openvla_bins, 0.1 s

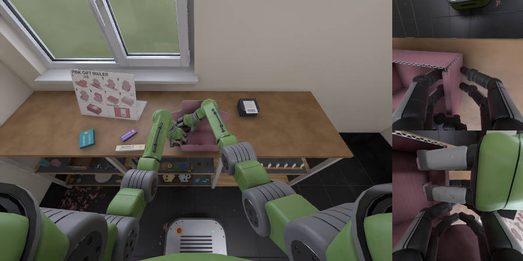R -99 -10 882, -66 39 64, -75 -34 -56, 0, tips 19 -4 146, 18 8 147, -18 8 147, -18 -4 144. L -88 71 895, 27 50 82, -96 14 24, 9, tips 18 12 145, 18 -13 145, -18 -12 145, -18 11 145. Base. Head 0 54. Camera 1602, 0 -58 -81

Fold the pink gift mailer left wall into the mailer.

129 129 130 128 128 128 0 128 133 125 128 120 124 128 120 123 128 135 124 128 128 128 128 128 128 15 128 128 128 128 128 128 128 128 128 128 128 128 128 128 128 128 128
